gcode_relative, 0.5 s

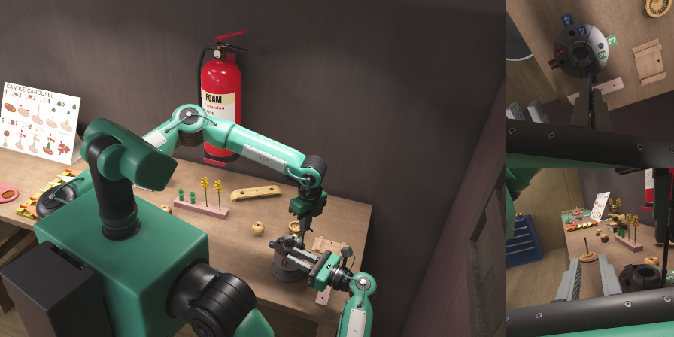R 438 -229 188, -2 100 0, 100 2 1, 24. L 540 -208 211, 0 0 -100, 95 -31 0, 4. Base. Camera -334 -578 1085, 68 44 -58, 56 -83 3

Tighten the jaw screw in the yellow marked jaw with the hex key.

T2 G91 G1 X-1.0 Y-0.9 Z-8.3 A0.2 B-0.1 C-1.4 S0.0
